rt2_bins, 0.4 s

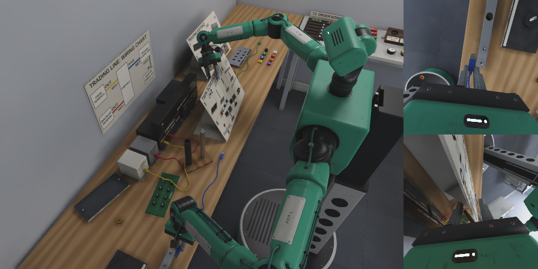R 617 -269 244, -47 44 -77, -87 -7 49, 40. L 405 553 118, 1 25 -97, 100 0 1, 14. Base. Camera 161 886 1192, 28 -60 -75, -91 -41 -1

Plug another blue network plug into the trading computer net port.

0 128 128 128 128 128 128 255 128 128 128 128 128 128 255 128 128 128
